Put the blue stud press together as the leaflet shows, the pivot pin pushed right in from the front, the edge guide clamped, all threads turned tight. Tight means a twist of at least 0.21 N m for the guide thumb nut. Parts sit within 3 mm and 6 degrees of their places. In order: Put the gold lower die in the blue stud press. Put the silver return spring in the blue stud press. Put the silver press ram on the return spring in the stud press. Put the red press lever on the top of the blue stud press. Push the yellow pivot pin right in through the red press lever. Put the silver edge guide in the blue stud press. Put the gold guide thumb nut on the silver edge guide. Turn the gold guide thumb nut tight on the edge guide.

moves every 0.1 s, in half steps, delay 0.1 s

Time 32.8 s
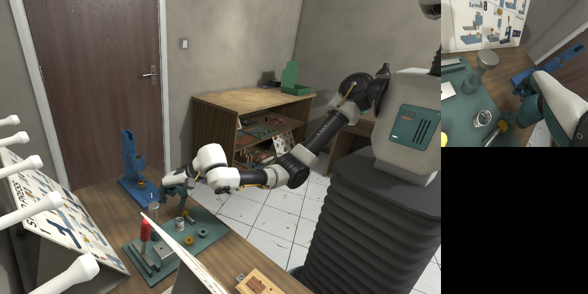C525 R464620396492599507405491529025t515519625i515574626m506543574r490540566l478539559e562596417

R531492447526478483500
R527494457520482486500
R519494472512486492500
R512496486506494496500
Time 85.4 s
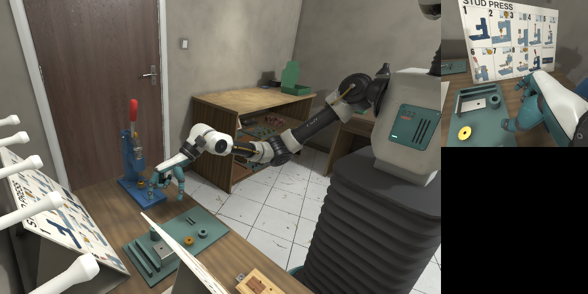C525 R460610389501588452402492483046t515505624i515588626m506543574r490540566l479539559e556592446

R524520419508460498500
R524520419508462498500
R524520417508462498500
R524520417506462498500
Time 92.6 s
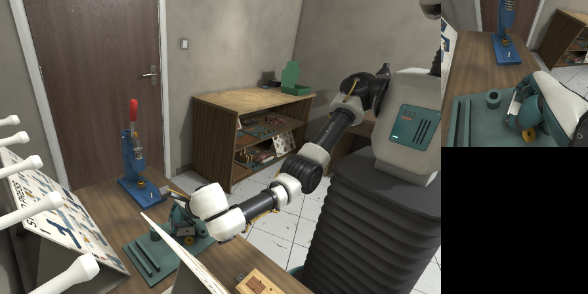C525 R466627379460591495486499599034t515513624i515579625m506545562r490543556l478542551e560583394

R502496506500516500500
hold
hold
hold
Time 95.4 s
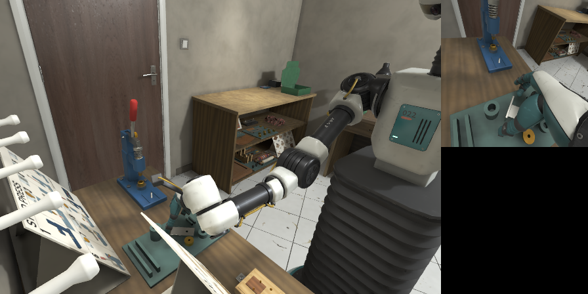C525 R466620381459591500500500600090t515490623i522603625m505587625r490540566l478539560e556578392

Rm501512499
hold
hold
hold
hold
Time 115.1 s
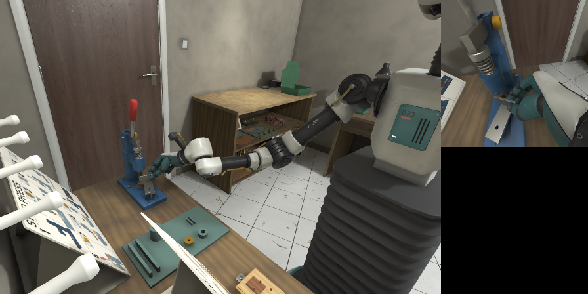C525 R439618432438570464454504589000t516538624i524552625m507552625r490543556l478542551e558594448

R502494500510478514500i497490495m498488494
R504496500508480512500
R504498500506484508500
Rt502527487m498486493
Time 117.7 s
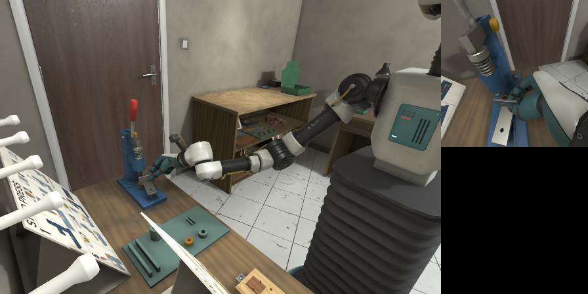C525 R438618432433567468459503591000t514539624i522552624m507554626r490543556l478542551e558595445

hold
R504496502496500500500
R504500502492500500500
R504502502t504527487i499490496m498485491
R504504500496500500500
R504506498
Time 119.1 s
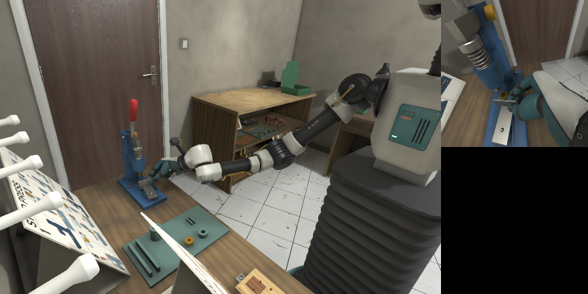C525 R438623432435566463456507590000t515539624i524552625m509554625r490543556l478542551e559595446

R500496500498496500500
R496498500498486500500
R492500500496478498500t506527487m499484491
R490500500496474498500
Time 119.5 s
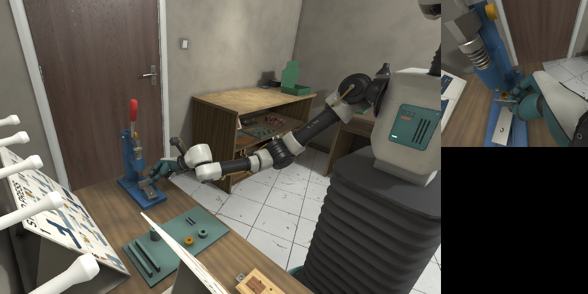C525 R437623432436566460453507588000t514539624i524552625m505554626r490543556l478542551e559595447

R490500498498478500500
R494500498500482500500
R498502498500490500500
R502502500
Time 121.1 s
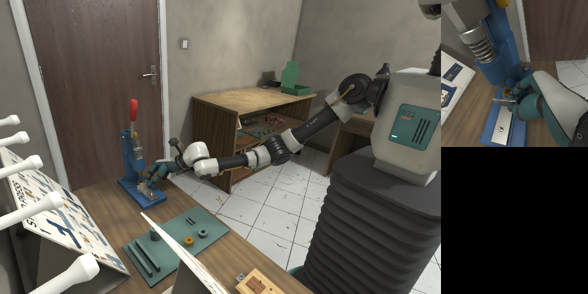C525 R435626431444566449438509578000t515539624i524552625m509554625r490543556l478542551e558593450

R506496500t500498500i500502500m500502500
R508496500t500496500i500504500m501504500
R508494498t500495500i500506500m500508499r500499502l500499501
Ri500507500m498507499r500500504l501497503
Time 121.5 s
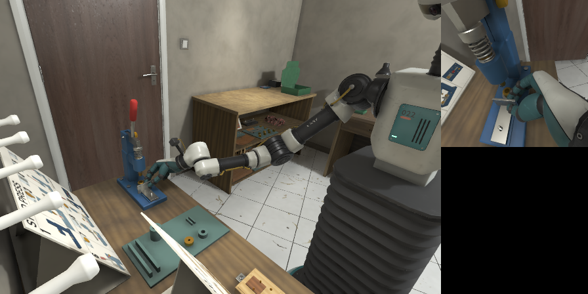C525 R436626431445566449439509578006t515535624i524556625m510557626r490543556l478542551e558593451

Rt500499500i500505500m498504499r500499505l501498505
R504496500i500502500m497500500r500497505
Rm498498500r500497504l500500502
Rr500498503l500500503
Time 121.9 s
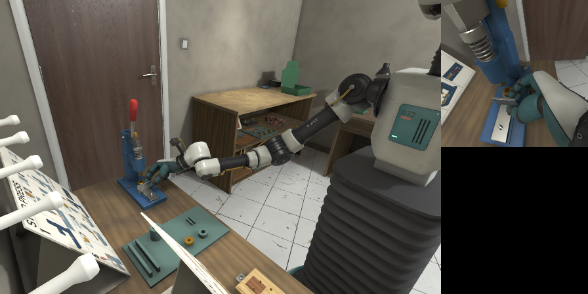C525 R437626431445566449439509578014t515533624i524561625m507562625r490541562l479539556e558593451

Rr500500502
R508490504r500500502l500500503
R516482512r500500502
R524474517t500491500i500508500m500509500
R532468519
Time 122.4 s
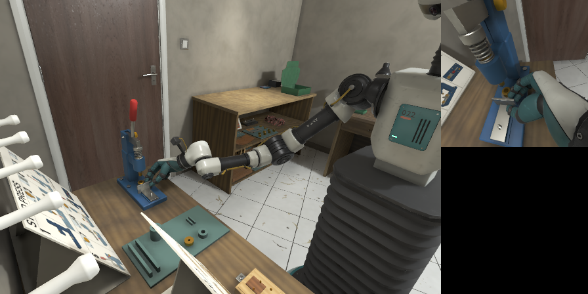C525 R438625432445566449439509578013t515533624i524561625m506561625r490540565l478539559e559594453

R536468517m500507500
R536470515
R528476509
R516484504
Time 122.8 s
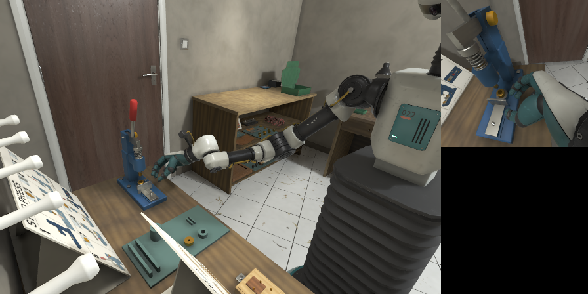C525 R444619435444566449439509579029t515525624i524569625m506569625r490540566l478539559e564593464

hold
hold
hold
Rt500499501i500502501
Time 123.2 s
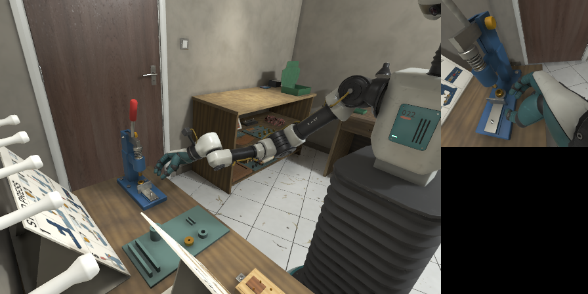C525 R446618436445566449439509578030t515525624i524569625m506569625r490540566l478539559e565593466

Rt499491502i498511503m499492496
Rt500479502i497524502m499479478
Rt500470499i494529499m499477463
Rt501472497i495525496m499486460
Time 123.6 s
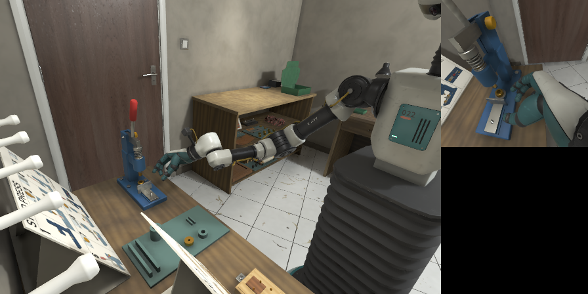C525 R446618436445566449439509578044t515511627i522586628m507554612r490540566l478539559e565593466

Rm500494474
Rt500492498i498506498m501500488
Ri497503498m501499493
Rm501499496
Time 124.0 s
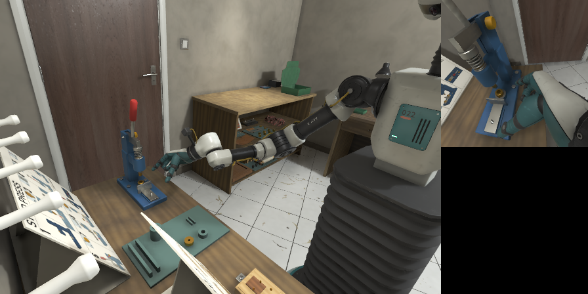C525 R446618436445566449439509578071t515488623i518604625m506545578r490540566l478539559e565593466

R508496490504496500500t500511501i498488501
R517498472512488498500i499488500
R525498453520480496500t500514501
R531498443524476495500t500512500i500490500
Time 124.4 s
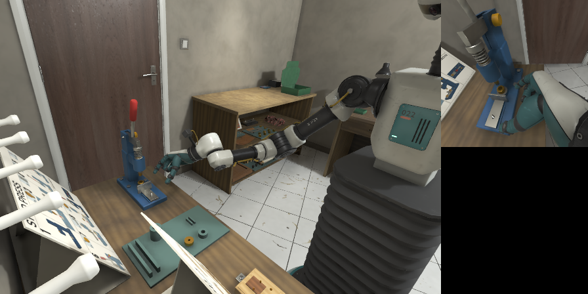C525 R448618432448569450435506576054t515498624i515592625m506543574r490540566l478539559e565593465

R531498439526474493500t499512500i500487500
R531500441526472493500t500512500i500487500
R531498441526470493500t500511500i500490500
R533500443526472493500t500509500
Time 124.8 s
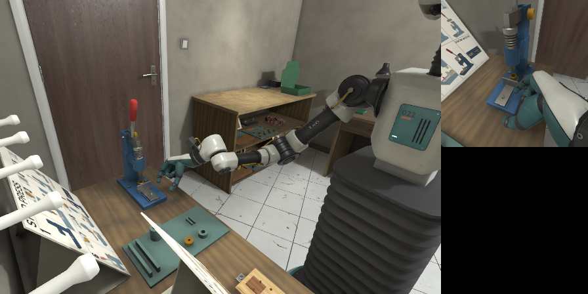C525 R454619421460580454422497563033t515512625i515578625m506543574r490540566l478539559e566597459

R531498441526472495500t500504499i501494499m500500499r500501500
R531500441526472495500t500501500i500499500m500501500
R531500441526472493500t501504499i501493499m500500499
R531500441526472493500t501514498i501486498m500500497r500500497l501500498
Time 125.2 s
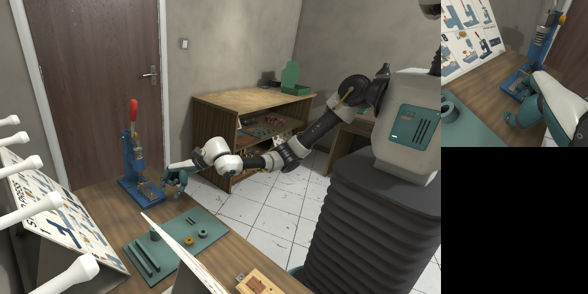C525 R460620409472589463411491545025t515518624i515573625m506544574r490540566l478539559e567600450

R529500443526472493500t500501500i500502500m500500501r500500501l501500501
R529500443526472493500m500500501r500500501
R531500443526472493500
R533502441526472493500
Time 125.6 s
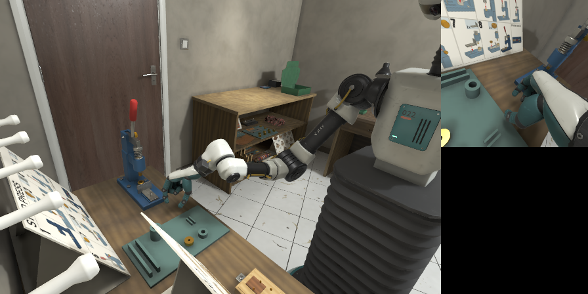C525 R465621398483595475404489525022t515522624i516573625m506544574r490540566l479539560e568602438

R531502441526472493500
R531500441526472493500t500499500
R533502439526472495500
R533502437526472495500
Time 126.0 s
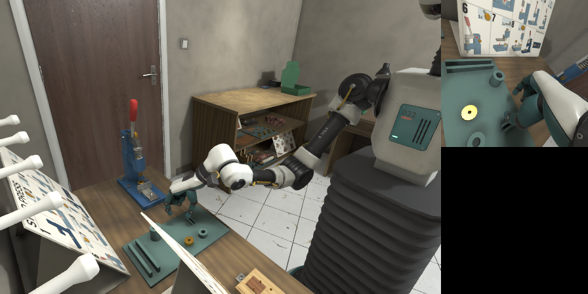C525 R471622387491599490400491504024t515520624i515574625m506543574r490541566l479539560e569602425

R535502437526472493500
R533500437526472493500
R531502443524476495500
R527502453520480496500
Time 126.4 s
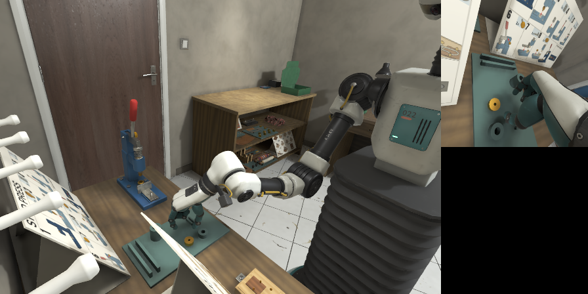C525 R477623375495600507401497484025t515519624i515574625m506543574r490541566l479539560e572600412

R519500470512486498500
R510498486
R504496496
R502496500500500500500
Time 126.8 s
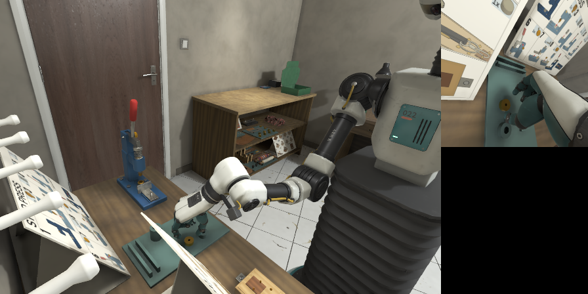C525 R480624370496599514403500476025t515519624i515574625m506543574r490541566l479539560e573599405

hold
R502498500
R502510500
R502524502t500505500i500496500
R504532504
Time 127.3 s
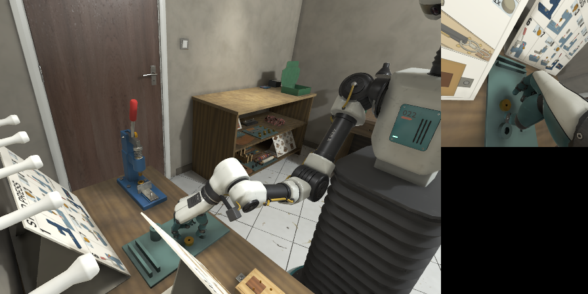C525 R480626370496599514403500475025t515519624i515574625m506543574r490541566l479539560e573599405

R504528502
R504516500t500504500i500496500
Rt500503500
R502496500t500503500i500496500
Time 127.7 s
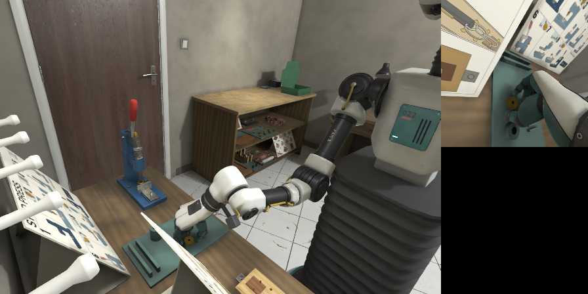C525 R480631370496599514403500476017t515525624i516570625m506543574r490541566l479539560e575600406

R502496500t500504500i500496500
Rt500504500
Rt500499500i500496500
Rt500504499i500496499r500500499l500500499
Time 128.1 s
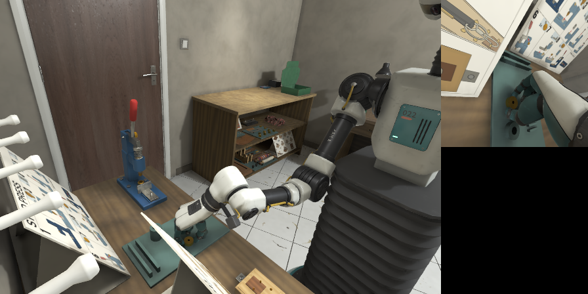C525 R480631370496599514403500476013t515527625i516567625m506543574r490541566l479539560e575600406

Rt501510497i501490497m500500497r500500497l500500497
Rt501517495i502486495
Ri502487496m500500497r500500497l501500497
Ri502486496m500500497r500500497l501500497
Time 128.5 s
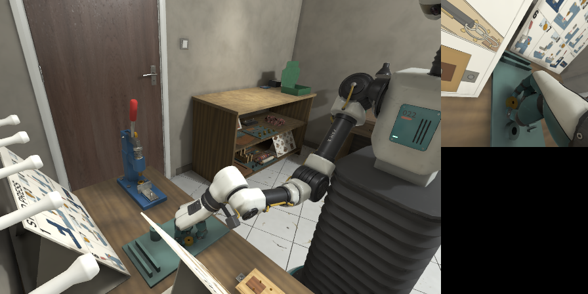C525 R480631370496599514403500476011t515529624i516565625m507544571r490540564l479539557e575600406

R500482502t501515496m500500497
R496456506500498500500m500500497r500500497l500500498
R479444525500492500500m500500497r499500497l500500498
R455458553500484500500
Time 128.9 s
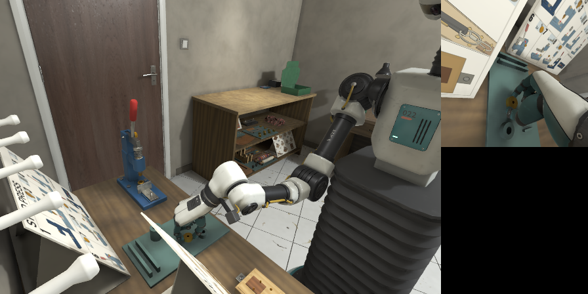C525 R479626371496599514403500475010t515529624i516565625m507544568r491540560l479539554e574599406

R436476580500476500500m500500497r500501497l500501498
R426484590500472500500
R426484590500470500500
R426484588500470500500m500501498r499501499l500501499
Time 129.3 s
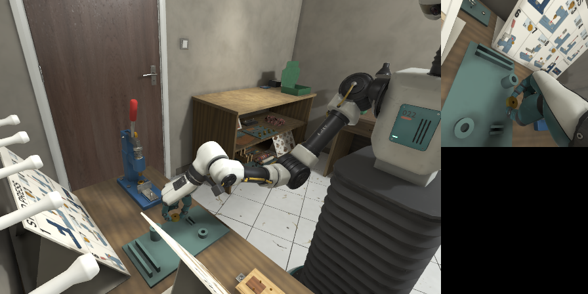C525 R466622387494599514409501459010t515529624i515565625m507544565r490541557l479540552e563597419

R428482588498470500500
R426482590498472502500
R428484588500472502500t501514496r500501499l500501499
R430486584500474500500
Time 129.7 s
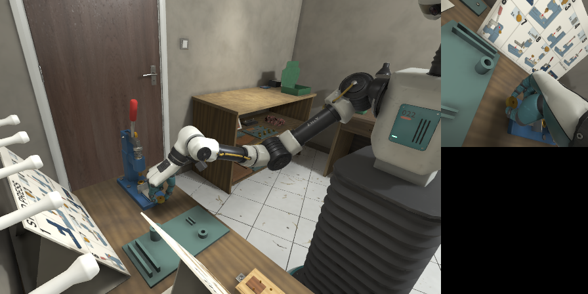C525 R451620405492599512419500441011t515529624i515565625m507545563r490542557l478541551e551589435

R445494565498478500500
R467508543498486502500
R485516522500492502500
hold
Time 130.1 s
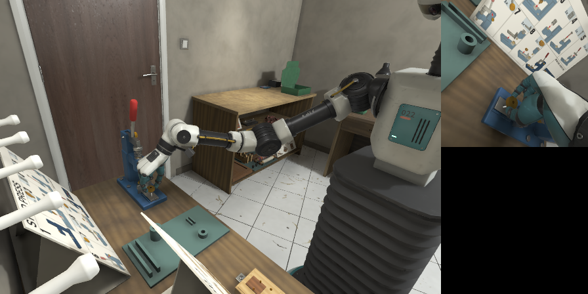C525 R441621417490599510428500431011t515529624i515565625m507545563r490542556l478542551e541578440

R502498500
hold
hold
hold
hold
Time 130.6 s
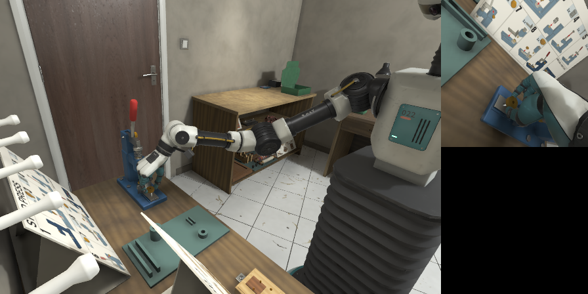C525 R441622418490599510428500430011t515529624i515565625m507545563r490542556l478542551e541577439

hold
R506498502
R506502504
R506508506
R504512502
R504510500500506500500
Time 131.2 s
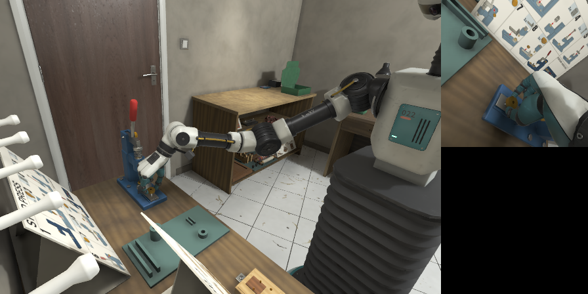C525 R441623418490599510428500430011t515529624i515565625m507545563r490542556l478542551e541577440

R504506498500514500500
R504500498500524500500
R504498500500534502500
R502496500500540502500
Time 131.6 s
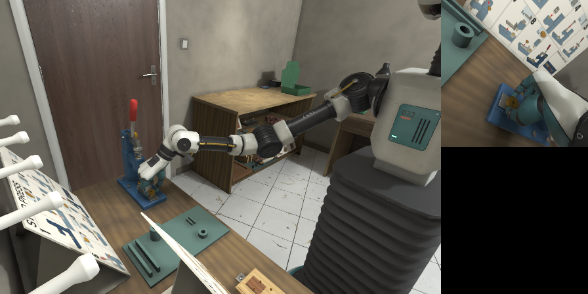C525 R441625418492599511421500439011t515529624i515565625m507545563r490542556l478542551e542579439

R502496500502540500500
R502496498502542500500
R502496500500542500500
R502496500500534500500
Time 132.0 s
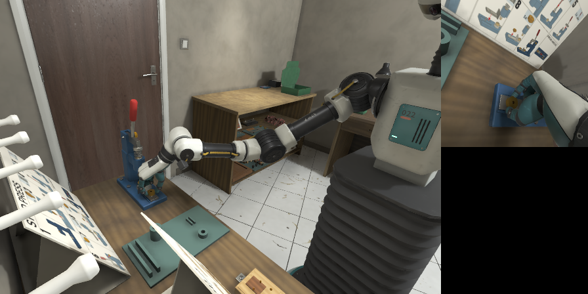C525 R441625418495599514407500464011t515529624i515565625m507545563r490542556l478542551e544582435

R502496500500526500500
hold
R504496500502506500500
hold
